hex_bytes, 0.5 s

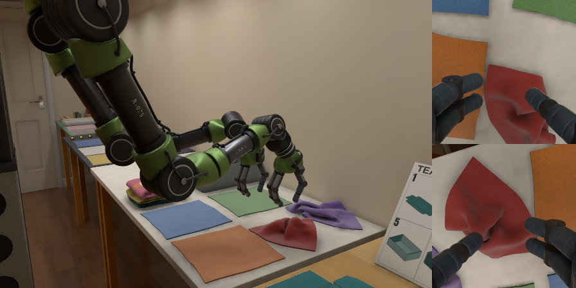R 205 395 1029, -2 100 2, -94 -1 -35, 41, tips 0 -30 145, 12 28 147, -12 29 147. L 113 404 1146, 1 100 -2, 84 0 54, 42, tips 0 30 146, 12 -29 147, -12 -28 147. Base. Camera 538, -1 21 98, 100 3 0

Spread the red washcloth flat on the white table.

A056AB9A9805835875A788007F480080080C8008008008006E183F9C17EF84A7FEA758008008008008008008007F4800800800800
